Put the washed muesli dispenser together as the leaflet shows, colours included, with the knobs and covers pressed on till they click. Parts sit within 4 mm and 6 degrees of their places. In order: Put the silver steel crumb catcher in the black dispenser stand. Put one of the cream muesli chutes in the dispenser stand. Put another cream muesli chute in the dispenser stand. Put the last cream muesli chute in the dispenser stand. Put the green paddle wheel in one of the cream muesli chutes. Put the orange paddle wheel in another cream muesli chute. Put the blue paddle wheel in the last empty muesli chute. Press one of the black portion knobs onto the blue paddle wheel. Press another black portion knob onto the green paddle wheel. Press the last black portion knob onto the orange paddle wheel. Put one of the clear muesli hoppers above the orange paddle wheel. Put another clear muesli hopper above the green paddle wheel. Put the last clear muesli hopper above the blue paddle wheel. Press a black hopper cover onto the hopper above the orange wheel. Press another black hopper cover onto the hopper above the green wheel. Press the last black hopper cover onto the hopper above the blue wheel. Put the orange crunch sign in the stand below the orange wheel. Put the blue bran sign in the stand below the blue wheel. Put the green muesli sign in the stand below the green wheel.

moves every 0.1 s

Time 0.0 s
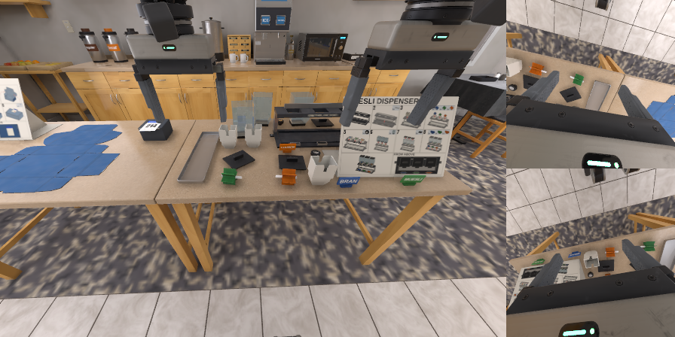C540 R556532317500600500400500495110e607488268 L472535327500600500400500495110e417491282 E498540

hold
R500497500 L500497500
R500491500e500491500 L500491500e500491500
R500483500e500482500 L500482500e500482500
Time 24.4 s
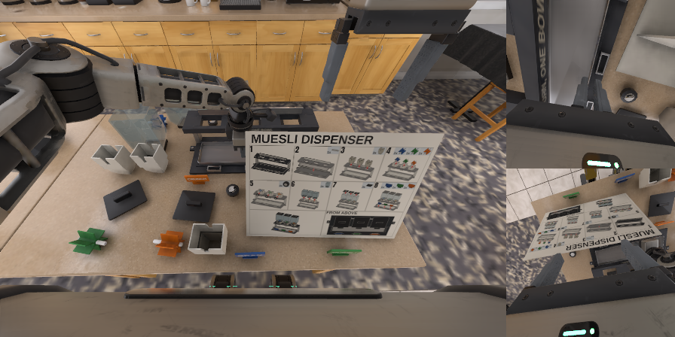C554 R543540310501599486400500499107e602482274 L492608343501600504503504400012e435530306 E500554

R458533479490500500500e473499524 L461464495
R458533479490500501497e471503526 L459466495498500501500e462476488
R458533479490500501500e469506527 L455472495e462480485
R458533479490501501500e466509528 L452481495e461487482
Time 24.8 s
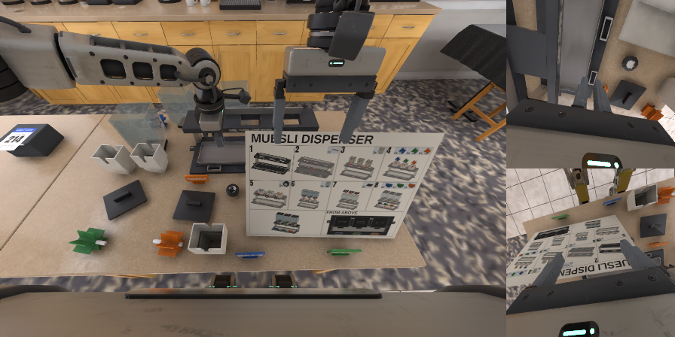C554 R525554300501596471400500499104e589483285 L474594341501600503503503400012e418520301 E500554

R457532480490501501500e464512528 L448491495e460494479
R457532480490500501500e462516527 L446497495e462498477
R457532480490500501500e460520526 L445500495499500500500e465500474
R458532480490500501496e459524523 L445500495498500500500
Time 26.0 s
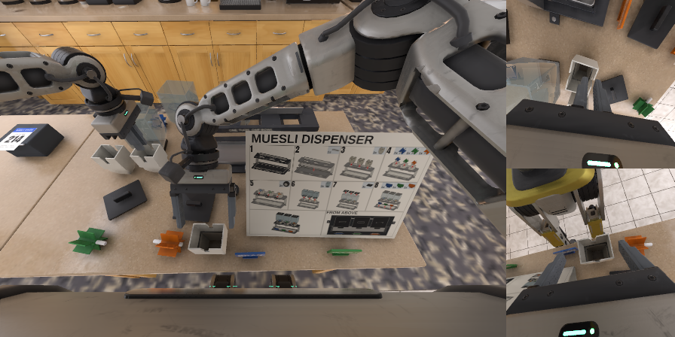C554 R477593276501577436400501499098e541517306 L419593335500600501503501400012e385521273 E500554

R496506499
R499502501
L500500500499500500500
hold
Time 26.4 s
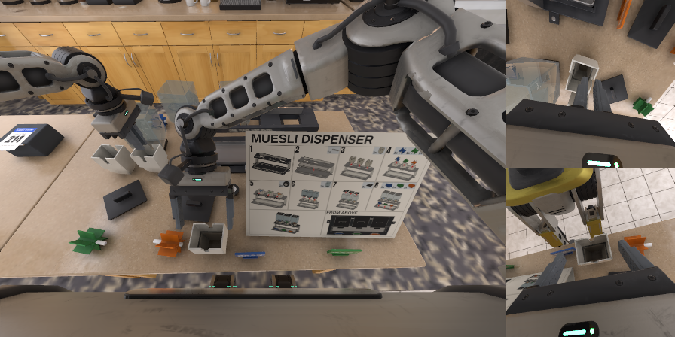C554 R476594276500577436400500500098e540518306 L419593335500600500503500400012e385521274 E500554

hold
R500506498
R499513495
R499520493
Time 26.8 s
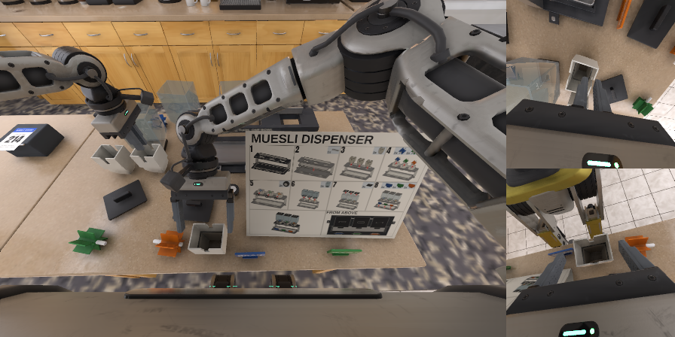C554 R476597275500577436400500500098e539520306 L419593335500600500503500400012e385521274 E500554

R500523492
R500522492e500520501
R500519493e499517501
R500513496
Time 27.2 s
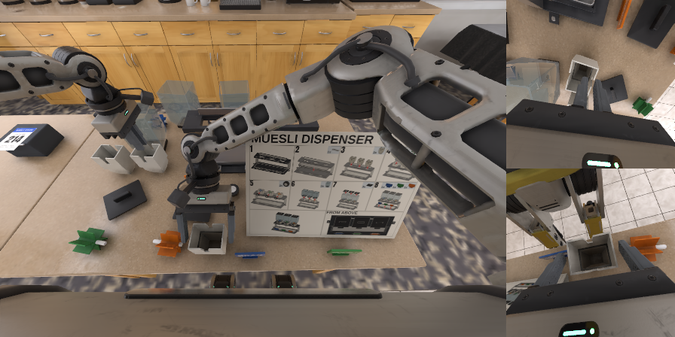C554 R476606272500577436400500500098e538527306 L419592335500600500503500400012e385520274 E500554

R500507498
hold
hold
R500500500500500500466
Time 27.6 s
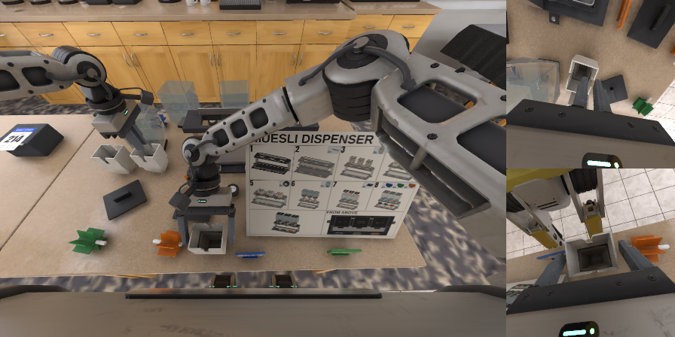C554 R476607272500577436400500500097e538528306 L419592335500600500503500400012e385521274 E500554

hold
hold
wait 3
R500495500
R499488501500501500500
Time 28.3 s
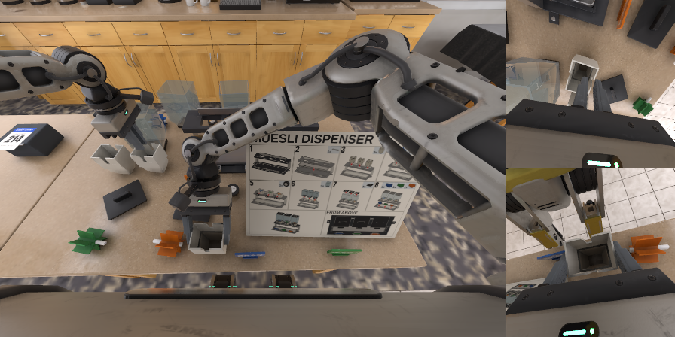C554 R476606272500577436400500500075e538528306 L419592335500600500503500400012e385521274 E500554

R498481506502503498500
R497478511503506495500
R496479517505510492500
R495481522507513491500
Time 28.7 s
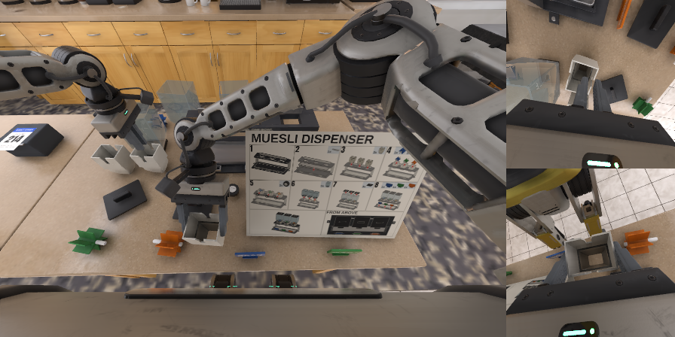C554 R475598276500580439401507509075e538520305 L419592335500600500503500400012e385521274 E500554

R494482524508514491500
R493483524507514491500
R493483524507514491500
R494483524508515491500e496486496
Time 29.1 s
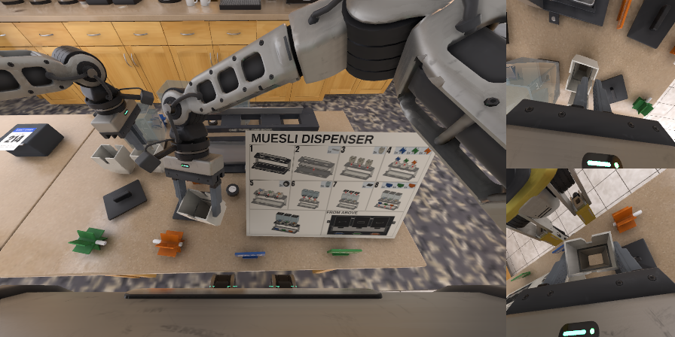C554 R472590286500586449406518531075e536511303 L419592335500600500503500400012e385521274 E500554

R494483525508515492500
R494483525508515492500
R494483525507516493500
R494482524507516493500e496492496
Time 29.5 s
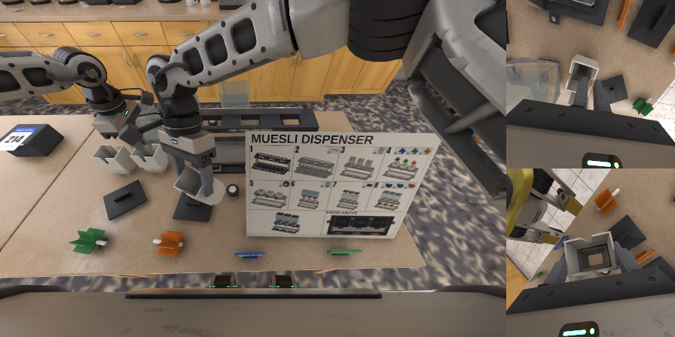C554 R469583297500591459419523554075e534506301 L419593335500600500503500400012e385521274 E500554

R494482525508516494500e496494497
R493483525508516494500
R493483525508516495500e493495496
R494482524508516495500e494496496
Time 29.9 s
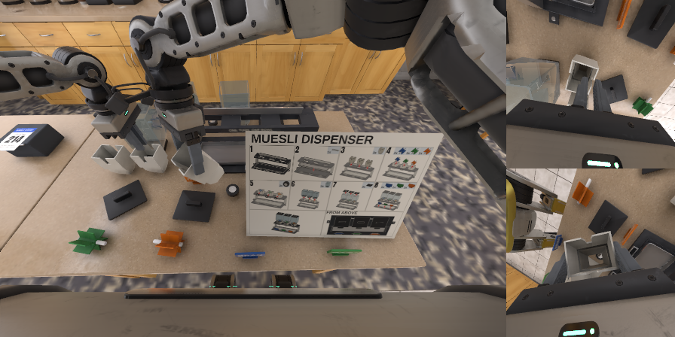C554 R466575308499596470437522574075e532503299 L419593335500600500503500400012e385521274 E500554

R495482525508517495500
R494483525508517496500
R494484525508517497500e492500497
R497487526507517497500
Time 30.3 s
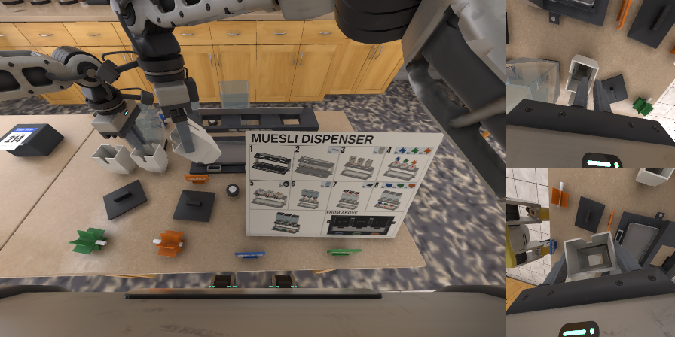C554 R464568319499598482459516590075e528502297 L419592335500600500503500400012e385521274 E500554

R500492528507517498500
R503495530508517498500e496505501
R505498531508517498500e498507502
R506500531508517499500
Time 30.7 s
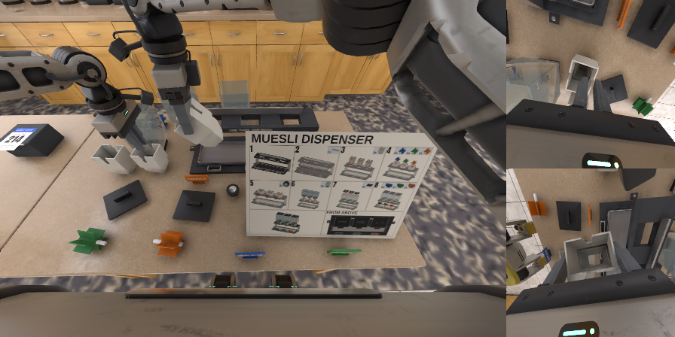C554 R465565331499600493484507598075e526504297 L419593335500600500503500400012e385521274 E500554

R506500531508517500500
R507500531508517500500e498509502
R510500528508517500500e503506503
R515500525508517501500
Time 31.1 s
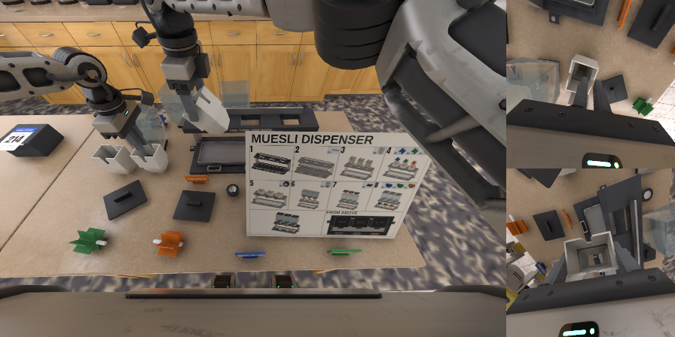C554 R468566344499600505509496599075e526507298 L419593335500600500503500400012e385521274 E500554

R520499523508517501500
R523499520507517502500
R524500519507517503500
R525499519508517503500
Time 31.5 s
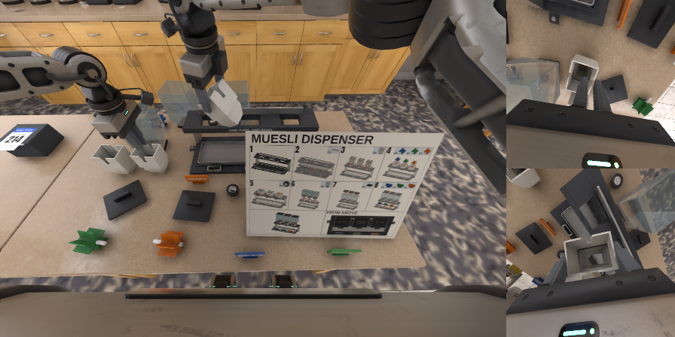C554 R477565353498599516535485593075e534503300 L419593335500600500503500400012e385521274 E500554

R526500517508517503500
R526499516507517504500
R527499512507517504500
R528499509508516504500
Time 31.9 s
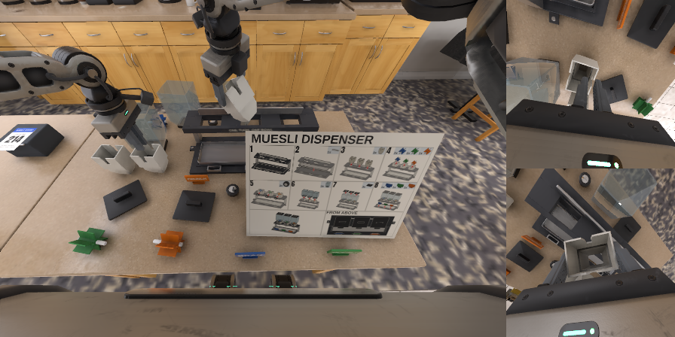C554 R488565360499596528558478578075e544497301 L419593335500600500503500400012e385521274 E500554

R529499507508516505500
R530499506507516506500
R530499506507516507500e528490497
R530499505507516507500e530495498
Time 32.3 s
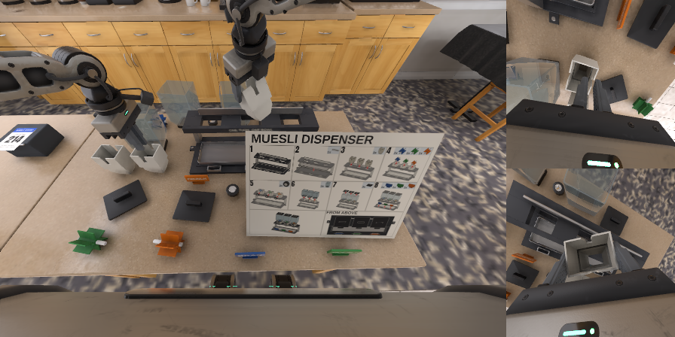C554 R501565363498592539577476560075e556491299 L419593335500600500503500400012e385521274 E500554

R530499505507516507500e531499499
R529499506507516507500e532503499
R529499505507516508500e531502497
R530499505507515509500e531503496
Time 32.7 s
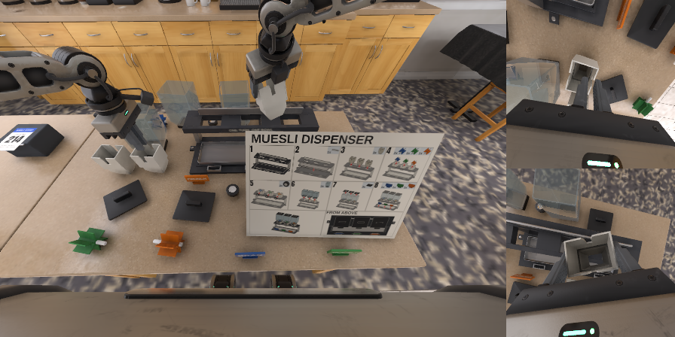C554 R514565366498587549591481537075e569491298 L419593335500600500503500400012e385521274 E500554

R530499506508515509500e531505495
R529499506508515509500e532509495
R529500505507514509500e530509494
R528501505507513509500e529510494
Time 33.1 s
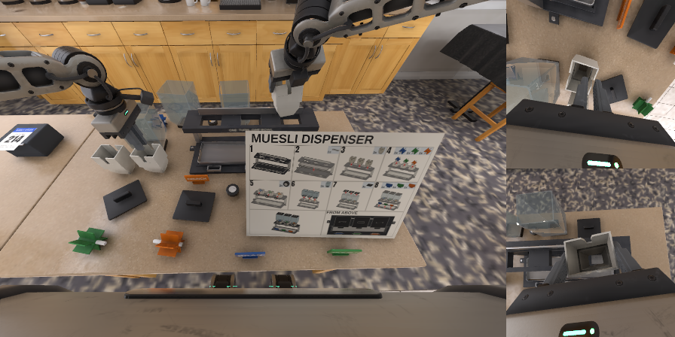C554 R527564368498581559598491515075e582494296 L419592335500600500503500400012e385521274 E500554

R522506504506510508500e525514496
R516510503504507506500e517514499
R509512502502504503500
R503510501501502501500
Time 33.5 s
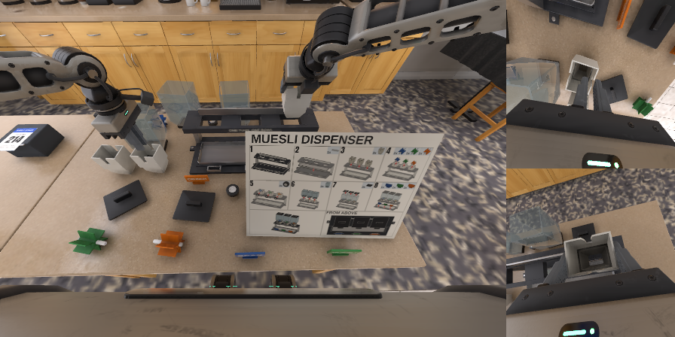C554 R534568370498577564600500503075e590500295 L419593335500600500503500400012e385521274 E500554

R500506500
hold
hold
R499503499
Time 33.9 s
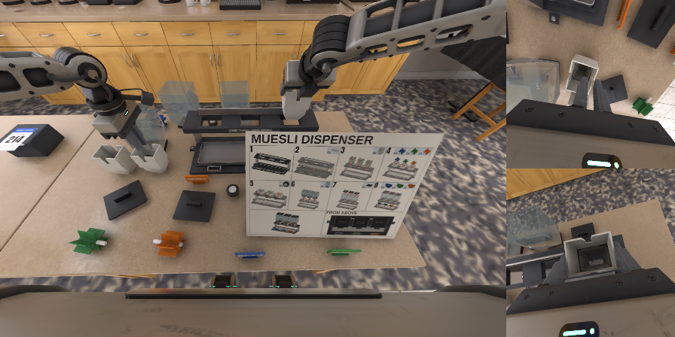C554 R534569370498576564600500503075e590501296 L419593335500600500503500400012e385521274 E500554

R498506499
R498510499
R499512500
R500515500
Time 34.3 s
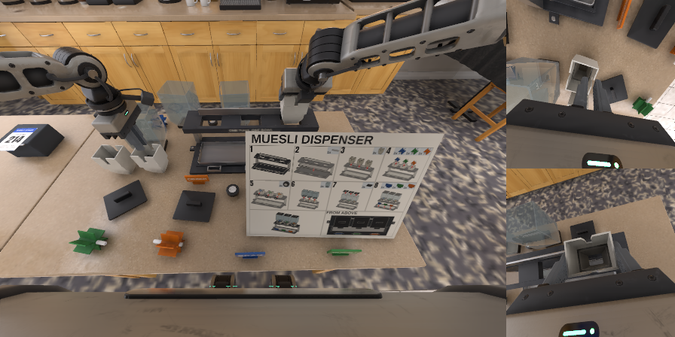C554 R533574369498577564600500503075e589503297 L419593335500600500503500400012e385521274 E500554

R500519500
R500520500
R500519500
R500514500e502514503
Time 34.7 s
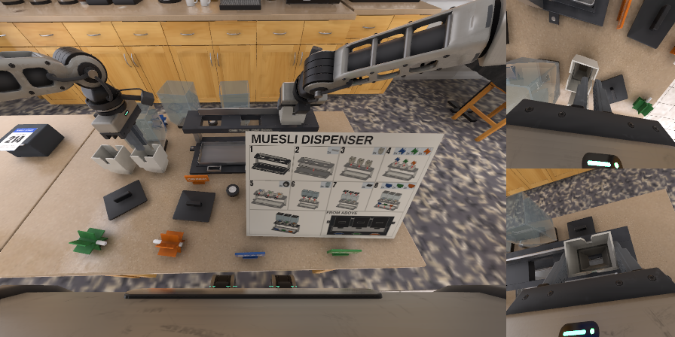C554 R533582369498577564600500503075e589507299 L419593335500600500503500400012e385521274 E500554

R500510500e505513501
hold
hold
hold
R500501500500500500517
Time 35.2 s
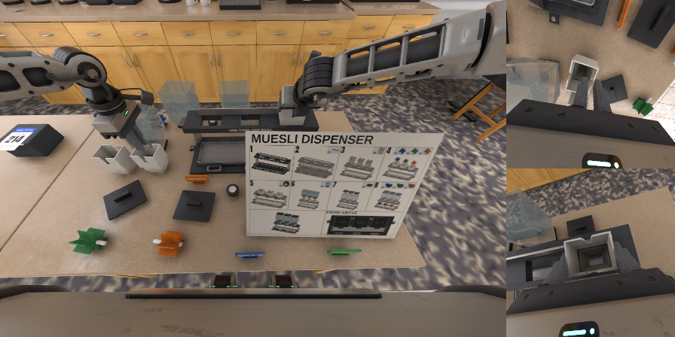C554 R533584369498576564600500503075e590511299 L419593335500600500503500400012e385521274 E500554

hold
R500501500
hold
hold
hold
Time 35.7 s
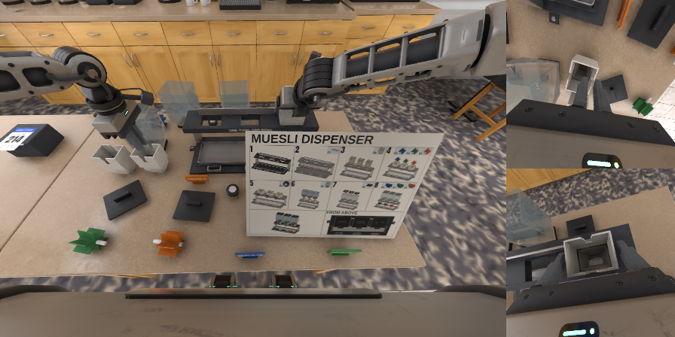C554 R533584369498576564600500503092e590511299 L419593335500600500503500400012e385521274 E500554

R500496497 L498500500500497500503
R500491493 L495500500500494500511
R500484487 L491500501500488500500
R501479482 L487500501500484500508
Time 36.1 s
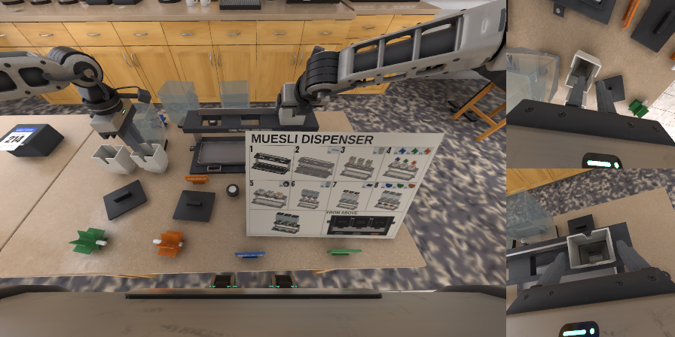C554 R533579365498576565600500503092e591509298 L417593335500600500516500401031e385521273 E500554

R506480479498500500500 L485500501500482500500
R512485479495500500500 L485500501500481500509
R522496480491500500500e519491484 L485500501500480500500
R532507480487500500500 L485500501500480500508
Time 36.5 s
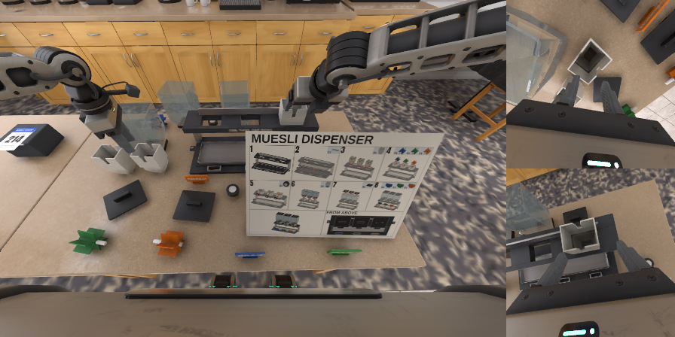C554 R541575356498582557600500503092e599504292 L410593336500600500543500410048e383521271 E500554

R540515480484500499500 L484500502500480500500
R544519480482500499500 L485500502500481500509
R544520481482500500500 L485500501500481501500
R544519480482500500500e523518483 L485500501500481501508e499497497
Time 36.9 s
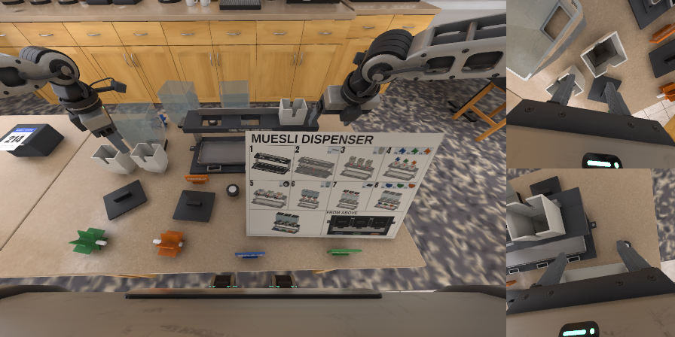C554 R559582348498594534600501503092e610507284 L403593336500600500567500426065e382522269 E500554

R545519479482500499500 L484500501500480500500
R545518480482500499500 L484500502500480500509
R542517481483500499500 L484500501500481500500
R538515483485500499500 L485500501500481500508
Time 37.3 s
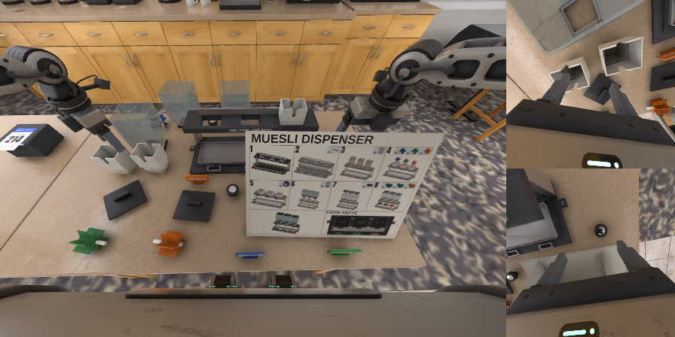C554 R578590339499600509600500503092e617513278 L396592337500600500586500449082e382521268 E500554

R528511487489500499500 L485500501500480500500
R517507492493500500500 L485500502500481500509
R508504496496500500500 L484500502500481500500
R503501499 L485501501500481500507
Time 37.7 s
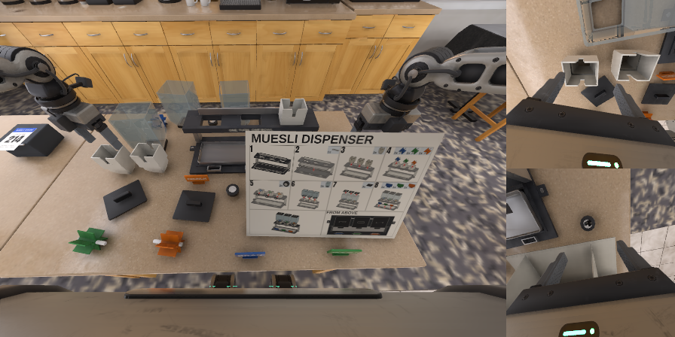C554 R584593336499600500600501503092e618515277 L390592337500600500597500476098e381522267 E500554

L486502501500482500500
L488504501500485500500
L492506501500491500500
L496506501500495500500
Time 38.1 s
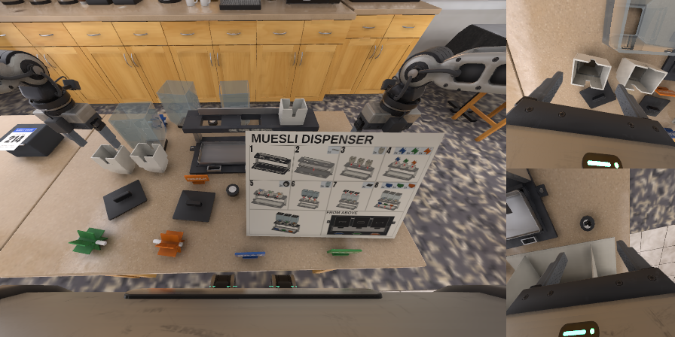C554 R584593337500600500600500503092e618515277 L385594337500600500600500494098e381523267 E500554

hold
L500501500
hold
hold
L500510499
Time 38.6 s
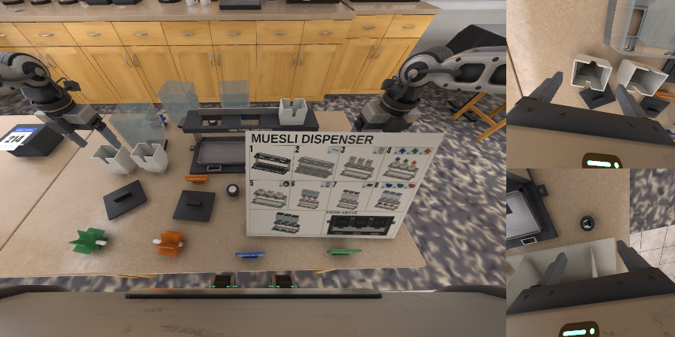C554 R584593337500600500600500503092e618515277 L385595338500600500600500495098e381523267 E500554

L500520499
L500526500
L501527500e504505506
L501520500
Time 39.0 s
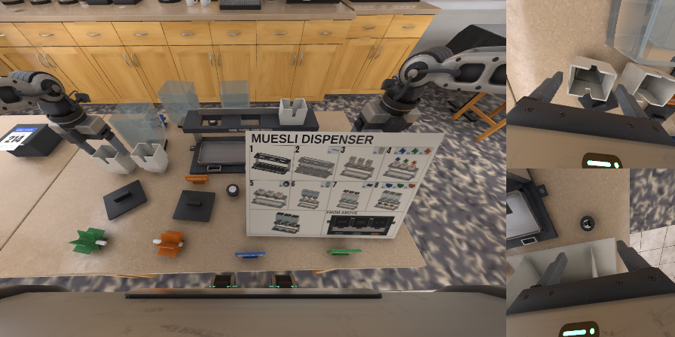C554 R584593337500600500600500503092e618515277 L386605337500600500600500495098e382526269 E500554

L500511500
hold
L500501500
L500500500500500501467
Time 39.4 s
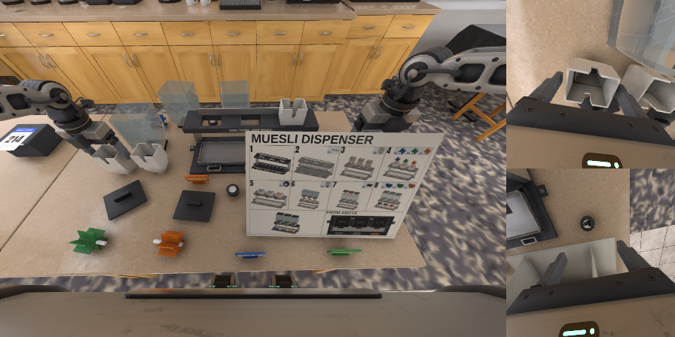C554 R584593337500600500600500503092e618515277 L386608337500600500600500495098e383527270 E500554

hold
L500500500500500500500
hold
hold
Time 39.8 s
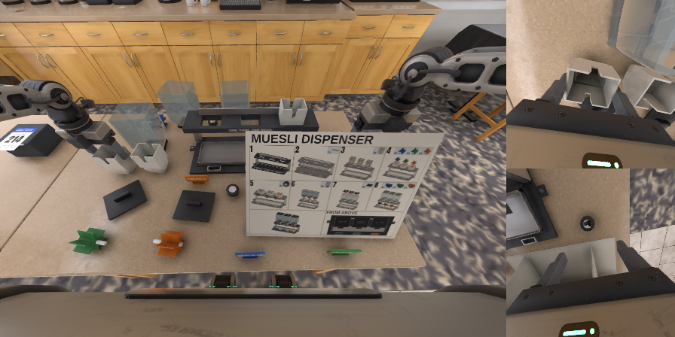C554 R584593337500600500600500503092e618515277 L385608337500600500600500495075e383527270 E500554

hold
L500494500
L501486500
L503472501
L505460502
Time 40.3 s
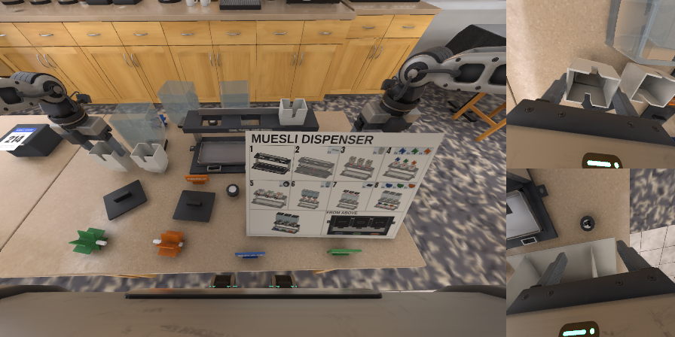C554 R584593337500600500600500503092e618515277 L386602337500600500600500495075e382525269 E500554

L507451502500499500500
L509447503
L510446503499499500500
L511446504e504482502
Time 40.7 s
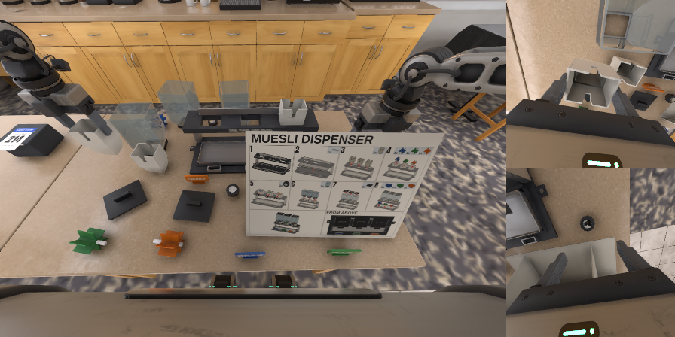C554 R584593337500600500600500503092e618515277 L390580339500600500600500497075e381519267 E500554

L513448505500499500500e506480505
L517453506500499500500
L527467509
L538481512499499500500
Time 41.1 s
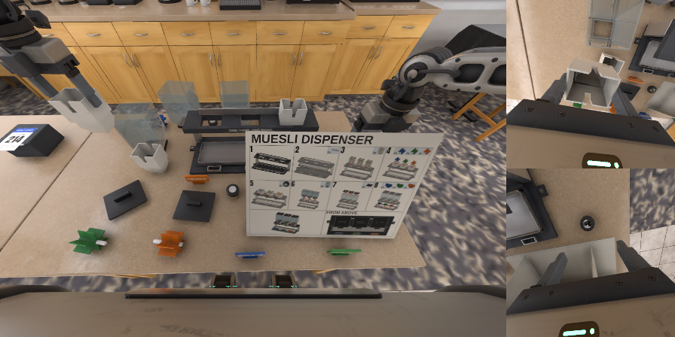C554 R584593337500600500600500503092e618515277 L398561342500600500600500498075e385511271 E500554

L547492516
L551498518500499500500
L553500518
L553500517500499499500e527492525
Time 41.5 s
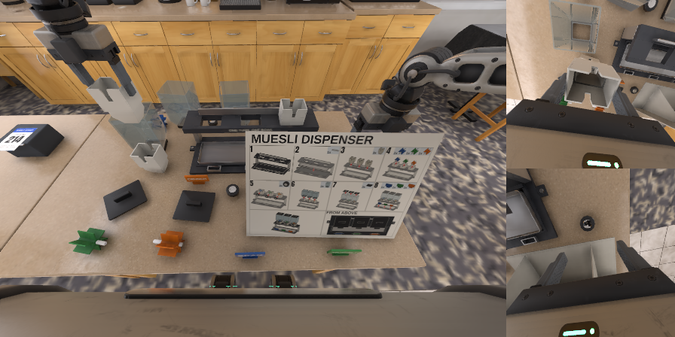C554 R584593337500600500600500503092e618515277 L419558349499600500600501499075e394508281 E500554

L553500517
L553501518501499500500
L553504518501499500500
L552507518500499500500
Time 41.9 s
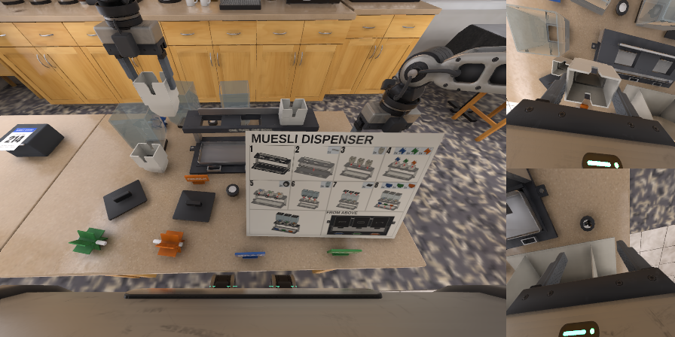C554 R584593337500600500600500503092e618515277 L442559357500600500600500501075e408506293 E500554

L551511517500499500500
L549514516
L540516513501499499500
L529518510
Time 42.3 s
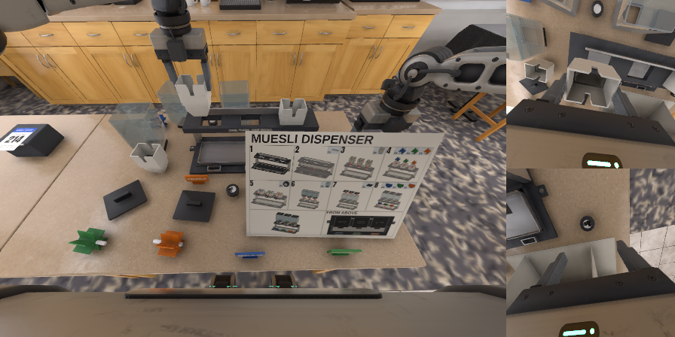C554 R584593337500600500600500503092e618515277 L462565363500600500600500502075e424509302 E500554

L515516506
L506512502500500500500
L501506500
hold
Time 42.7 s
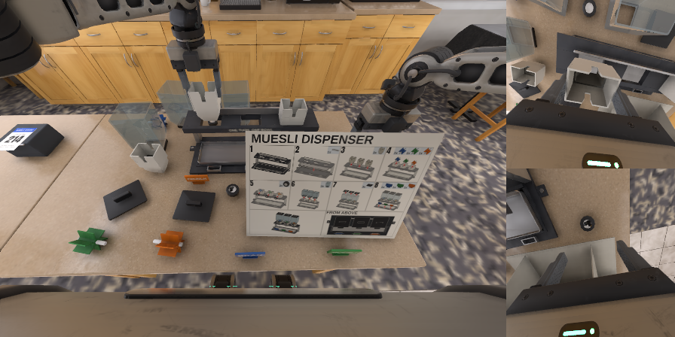C554 R584593337500600500600500503092e618515277 L466570365500600500600500503075e428512303 E500554

hold
hold
L499503500
L499506500
L499509500
